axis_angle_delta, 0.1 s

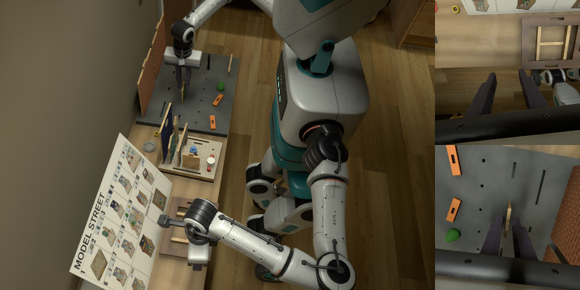R 451 -260 80, 0 0 -100, 99 -12 0, 20. L 360 440 158, 0 0 -100, 0 -100 0, 45. Base. Camera 360 806 1207, -3 -57 -82, -100 -3 6

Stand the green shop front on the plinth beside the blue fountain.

right position: 0.0 0.0 0.0; gripper: 0.0
left position: 0.0 0.0 0.0
base: 0.0 0.0 0.0
